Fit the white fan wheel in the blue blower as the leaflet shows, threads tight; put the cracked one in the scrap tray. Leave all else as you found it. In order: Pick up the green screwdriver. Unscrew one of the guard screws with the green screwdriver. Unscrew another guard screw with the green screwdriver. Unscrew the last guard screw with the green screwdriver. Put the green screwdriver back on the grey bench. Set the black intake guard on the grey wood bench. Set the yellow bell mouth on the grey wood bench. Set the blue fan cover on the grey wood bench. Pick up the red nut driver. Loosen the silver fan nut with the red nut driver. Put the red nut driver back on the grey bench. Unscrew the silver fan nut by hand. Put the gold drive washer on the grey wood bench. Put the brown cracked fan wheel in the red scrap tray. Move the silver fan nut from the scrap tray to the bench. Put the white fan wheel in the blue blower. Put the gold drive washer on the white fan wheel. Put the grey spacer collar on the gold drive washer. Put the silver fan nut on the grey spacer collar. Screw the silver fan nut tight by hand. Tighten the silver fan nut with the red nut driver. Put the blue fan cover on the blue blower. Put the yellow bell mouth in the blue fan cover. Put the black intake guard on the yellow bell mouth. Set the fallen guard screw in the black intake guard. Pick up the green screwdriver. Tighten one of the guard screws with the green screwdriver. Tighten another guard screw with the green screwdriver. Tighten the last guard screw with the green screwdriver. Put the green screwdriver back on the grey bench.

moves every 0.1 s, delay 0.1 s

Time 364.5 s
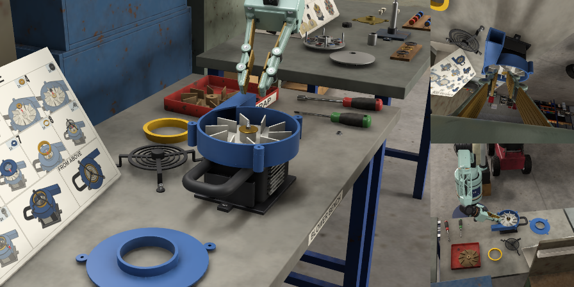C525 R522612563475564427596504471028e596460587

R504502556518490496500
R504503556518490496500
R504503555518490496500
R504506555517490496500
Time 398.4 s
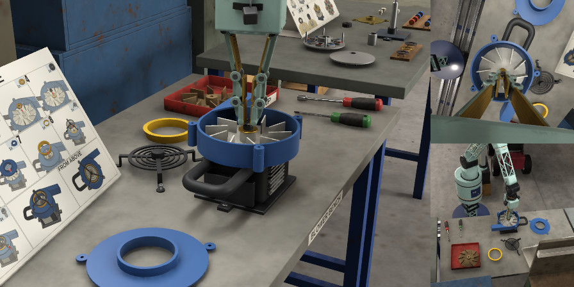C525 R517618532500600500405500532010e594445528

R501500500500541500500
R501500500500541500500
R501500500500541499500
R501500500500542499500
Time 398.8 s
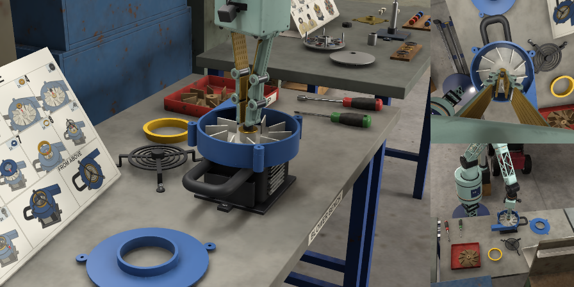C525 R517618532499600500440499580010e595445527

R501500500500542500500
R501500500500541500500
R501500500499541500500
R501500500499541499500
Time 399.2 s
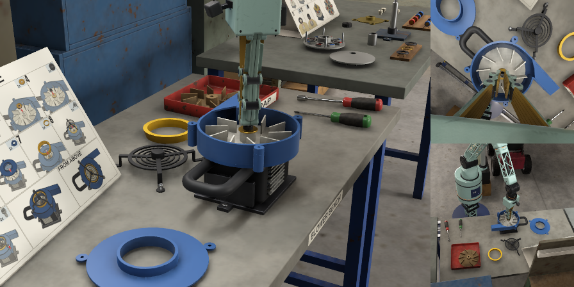C525 R516618532500600500495500600010e595445527

R501500500500542500500
R501500499500542500500
R501500499500541500500
R501500499500541499500
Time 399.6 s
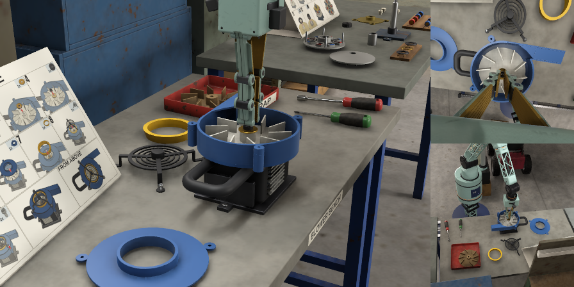C525 R517618532499600500553500585010e595445528

R501500500500541499500
R501500500499541500500
R501500500499541501500
R501500499500542500500
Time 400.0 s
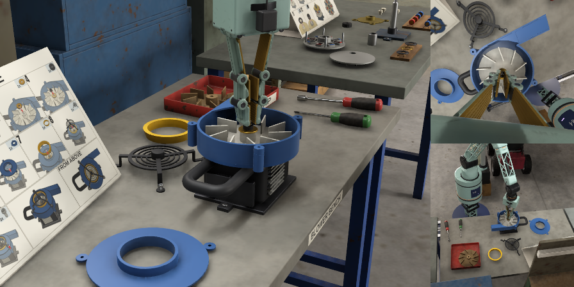C525 R517618532500600500592501540010e594445528

R500500499500542499500
R500500500500541499500
R501500500500541500500
R501500500500541500500
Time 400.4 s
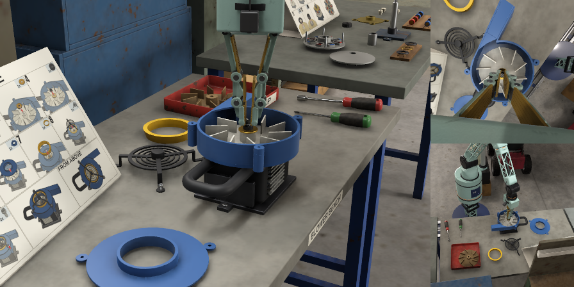C525 R517618532500600500598500480009e594445528

R501500500500541500500
R501500500500542500500
R501500500500542500500
R501500500500541499500
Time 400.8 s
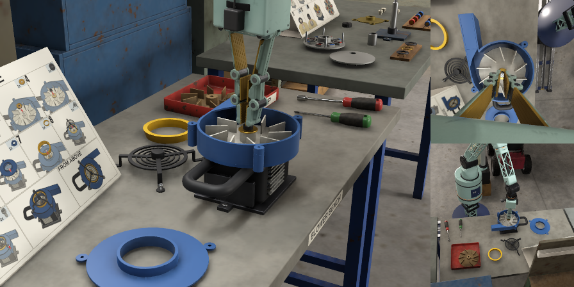C525 R517618532500600500569500428009e594445528

R501500500500541499500
R501500500500541500500
R501500500500529500500
R501500500500513500500
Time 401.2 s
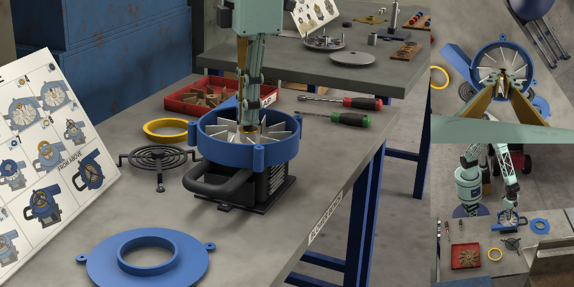C525 R516618532499600500518500402009e594445528

hold
hold
R501500500500500500511
hold
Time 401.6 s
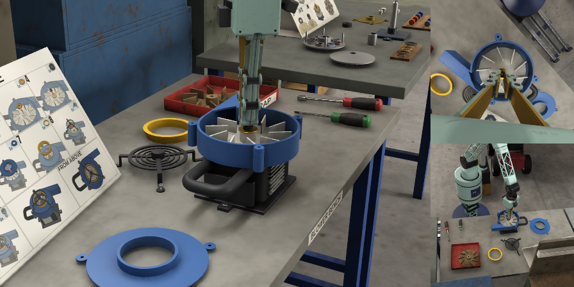C525 R516618532500600500512500401009e594445528

hold
hold
R500500500500499499500
R500500500500487499500
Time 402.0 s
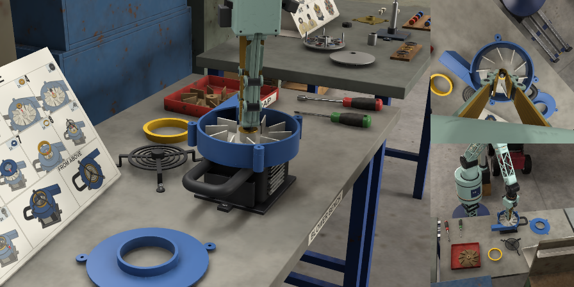C525 R517618532500600500512500401020e594445528

R500500500500471500500
R500500500500461500500
R500500500500459500500
R499501500500459500500
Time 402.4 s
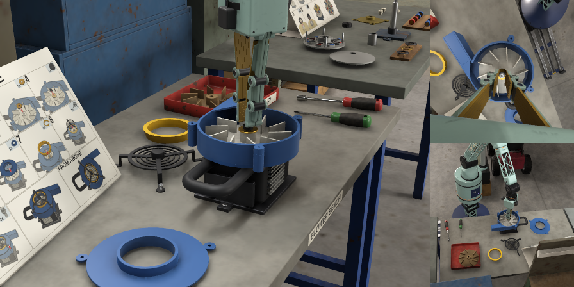C525 R517618532500600500551500414020e594445528

R500500500500459500500
R500500500500458500500
R500500500499458500500
R500500500499458500500
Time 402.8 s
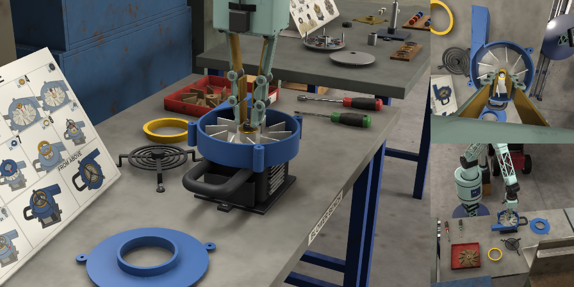C525 R517619532500600500591500459020e594445527

R500500500500459500500
R500500499500459500500
R500500500500459500500
R500500501500459500500
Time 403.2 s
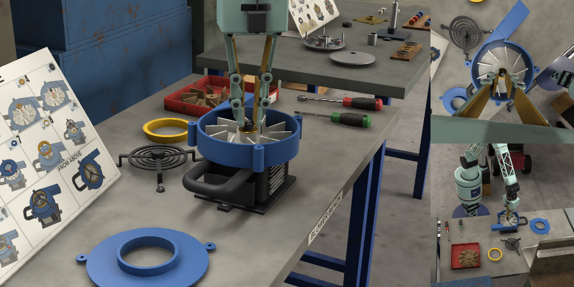C525 R517619532500600500598500518020e594445528

R500500500500459500500
R500500500500459500500
R500500500500458500500
R500500500500458500500
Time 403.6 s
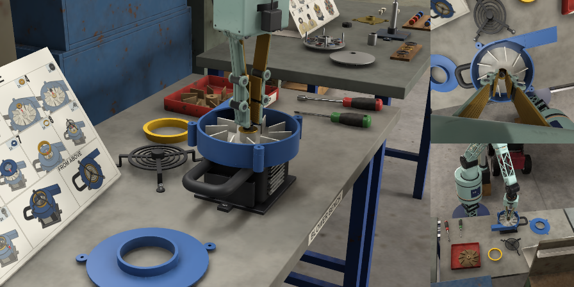C525 R517619532500600500571500570020e594445528

R500500500500459500500
R500500500500459500500
R500500500500459500500
R500500500500459500500
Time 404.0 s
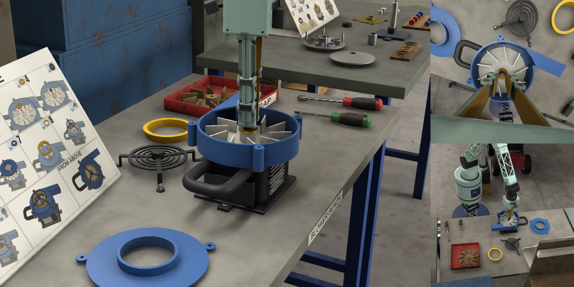C525 R517619532500600500519500598020e594445528

R500500500500458500500
R500500500500458500500
R500500500500459500500
R500500500500459500500
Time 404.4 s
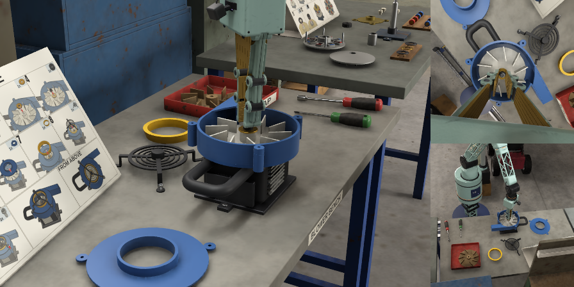C525 R517619532500600500459500591020e594445528

R500500500500459500500
R500500500500459500500
R500500500500459500500
R500500500500458500500
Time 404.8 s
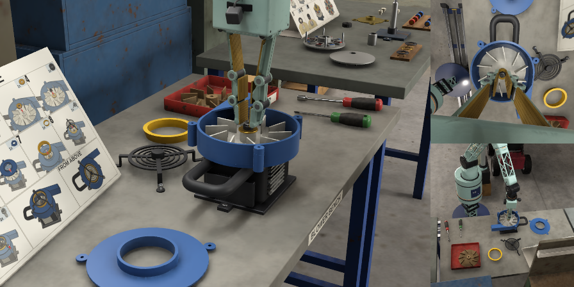C525 R517619532500600500415500552020e594445528

R500500500500458500500
R500500500500459500500
R500500500500459500500
R500500500500459500500
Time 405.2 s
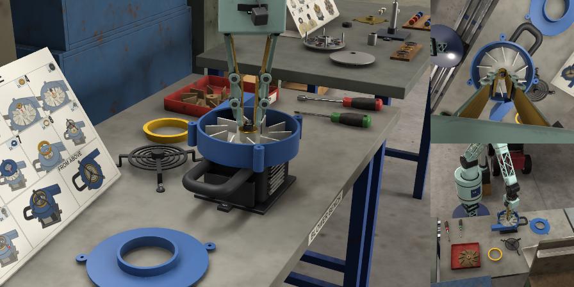C525 R517619532500600500400500495020e594445528

R500500500500459500500
R501500500500459500500
R500500500500458500500
R500500500500459500500
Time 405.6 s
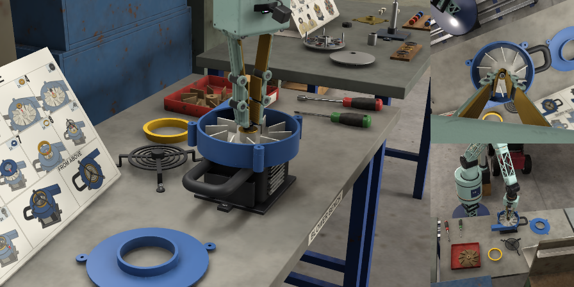C525 R517619532500600500421500439020e594445527

R500500500499459500500
R500500500499459500500
R500500500500467500500
R500500500500483500500
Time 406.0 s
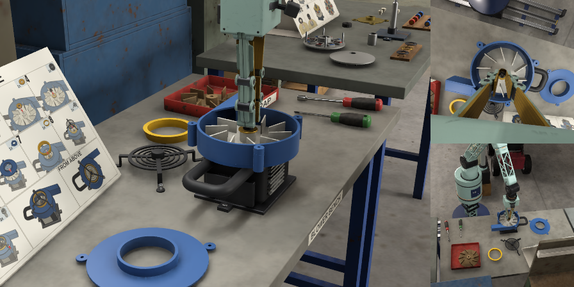C525 R517619532500600500469500405020e594445528

hold
hold
hold
R500499500
R500499500500501500480
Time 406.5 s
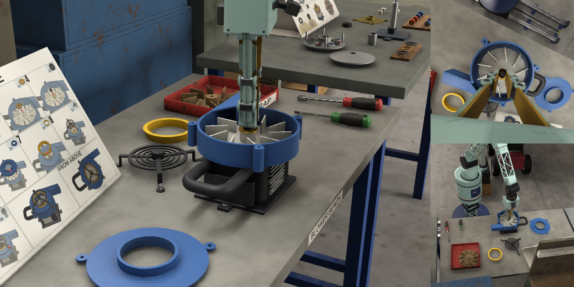C525 R517619532500600500477500403020e594445528

hold
R500500500500500500500
hold
hold
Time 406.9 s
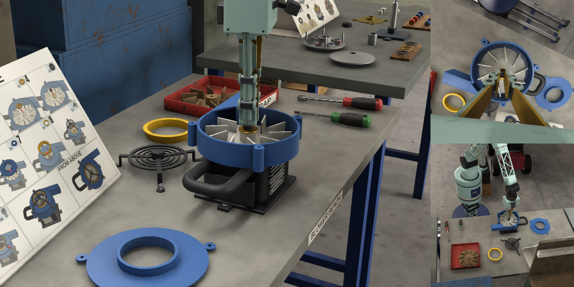C525 R517618532500600500476500403011e594445528

hold
R500500500500503500500
R500500500500517500500
R500500499500532500500
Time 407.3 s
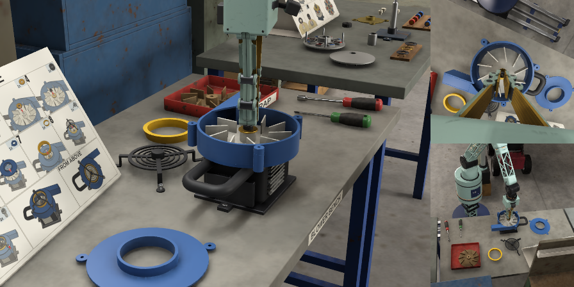C525 R517618532500600500473500404010e594445528

R500500500500540500500
R500500500500541500500
R500500500500541500500
R500500500500541500500
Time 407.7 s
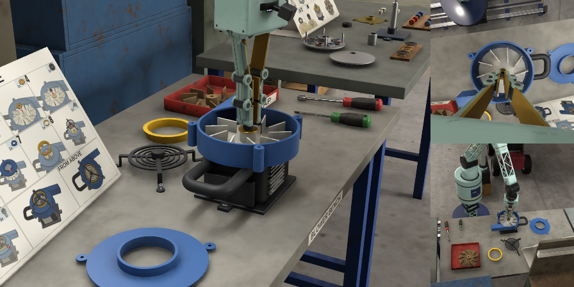C525 R517618532500600500425500434010e594445528

R500500500500541500500
R500500500500541500500
R500500500500541500500
R500500500500542500500
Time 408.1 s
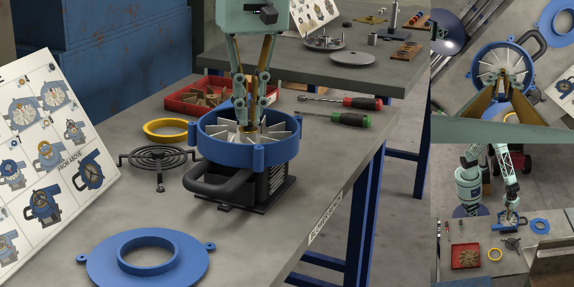C525 R517618532500600500401500488010e594445528

R500500500500542500500
R500500500500541500500
R501500500500541500500
R501500500499542500500
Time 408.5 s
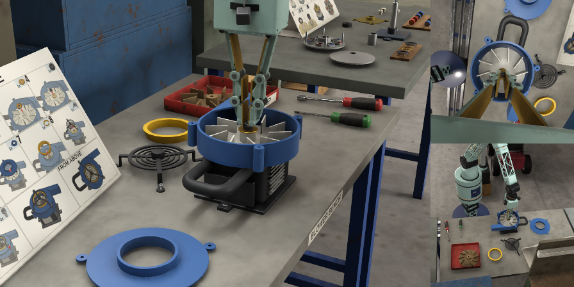C525 R517618532500600500411500547010e594445527

R501500500500541500500
R501500500500541499500
R501500500500541499500
R501500500499541500500
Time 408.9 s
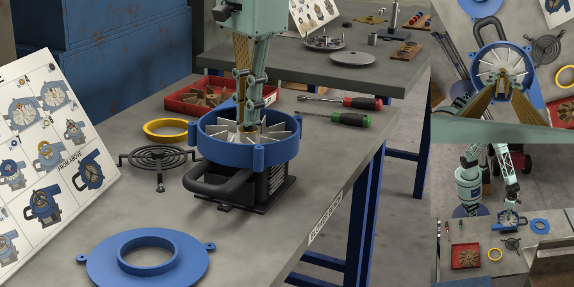C525 R516618532500600501454500589010e594445527

R501500500500541500500
R501500500500542500500
R501500499500542499500
R501500499499541500500
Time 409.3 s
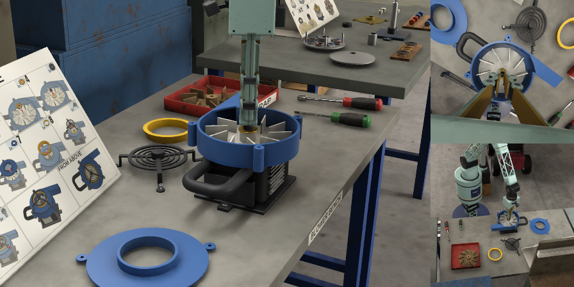C525 R516618532500600500513500599010e594445527

R501500499500541500500
R501500500500541500500
R501500499500542500500
R500500500499541500500
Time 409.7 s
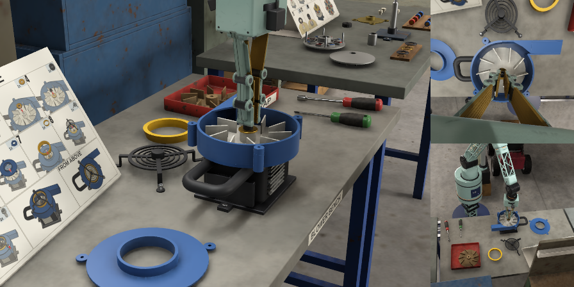C525 R517618532500600501567500575009e594445527

R500500500499541500500
R500500500500542500500
R500500500500542500500
R500500500500541500500
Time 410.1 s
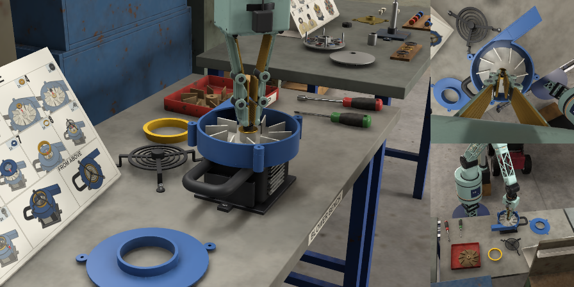C525 R517619532500600500597500523009e594445528

R500500500499541500500
R500500500500541500500
R501500500501541500500
R501500500500541500500
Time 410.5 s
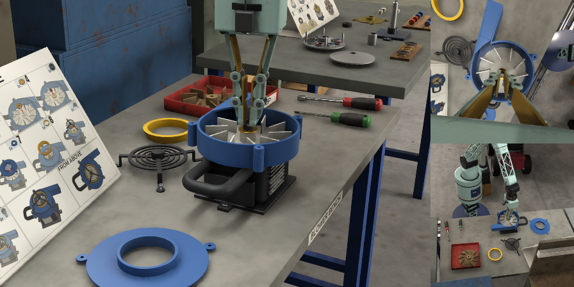C525 R517619532500600500593500464009e594445528

R501500500499542500500
R501500500499542500500
R501500500500541499500
R501500500500541499500
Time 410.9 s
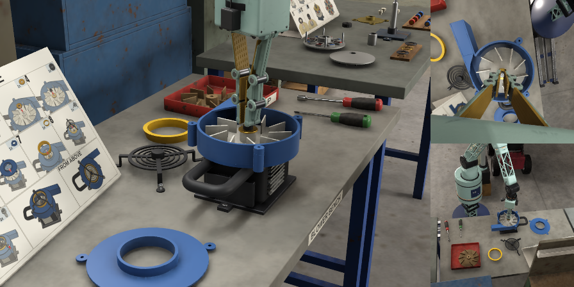C525 R516619532500600500556500417009e594445528

R501500500500540499500
R501500500500528500500
R501500499500512500500
hold
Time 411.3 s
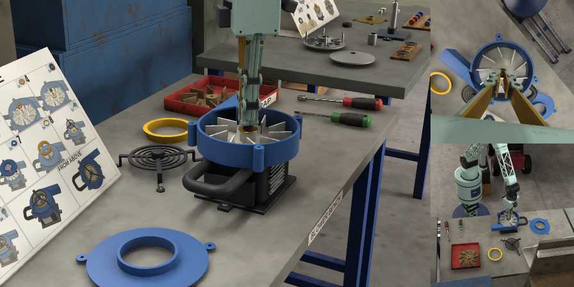C525 R516619532500600500513500401009e594445528

hold
R501500500500500500511
hold
hold
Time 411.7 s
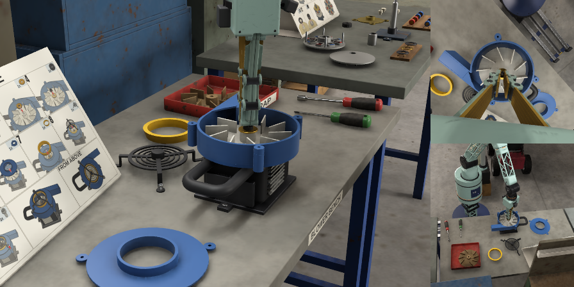C525 R517619532500600500512500401013e594445528

hold
R500500500500498500500
R500500500500486500500
R500500500500470500500
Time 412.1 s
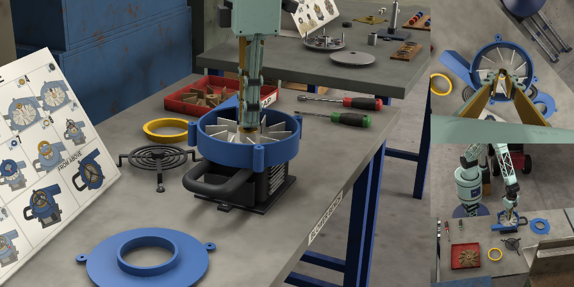C525 R517619532500600500515500401020e594445528

R500500500500461500500
R500500500500458500500
R500500500500458500500
R500500500500459500500
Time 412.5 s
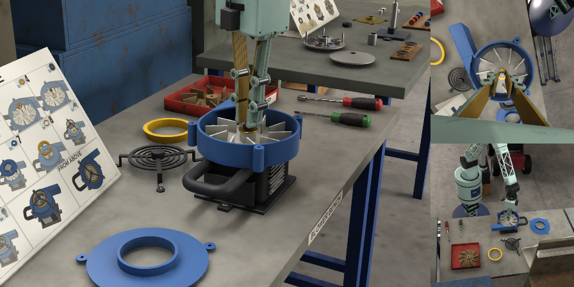C525 R517619532500600500565500424020e594445528

R500500500500459500500
R500500500500458500500
R500500500500459500500
R500500500500459500500
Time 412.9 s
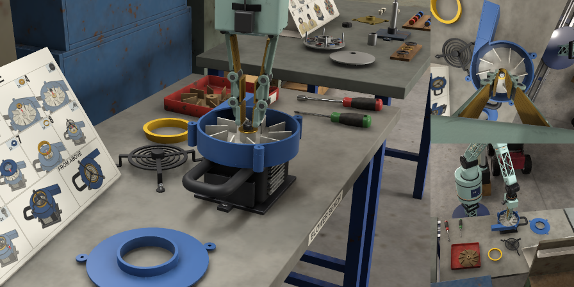C525 R517619532500600500597500474020e594445528

R500500500500459500500
R500500500500459500500
R500500500500458500500
R500500500500458500500
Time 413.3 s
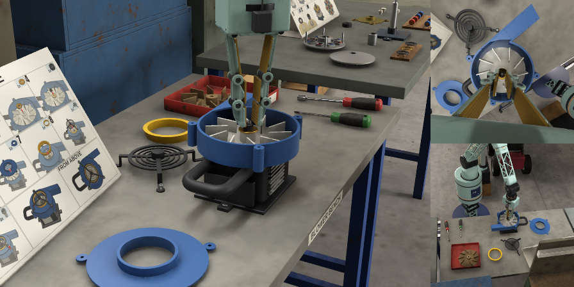C525 R517619532500600500594500533020e594445528

R500500500500459500500
R500500500500459500500
R500500500500459500500
R500500500500459500500
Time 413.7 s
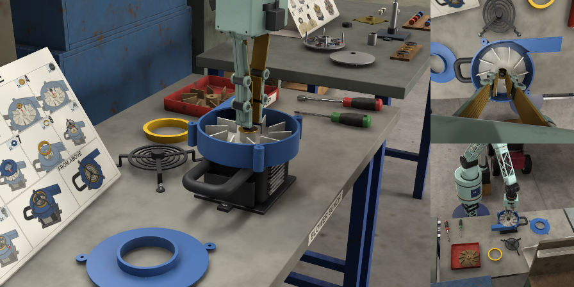C525 R517619532500600500558500581020e594445528

R500500500500459500500
R500500500501459500500
R500500500501458500500
R500500500500458500500
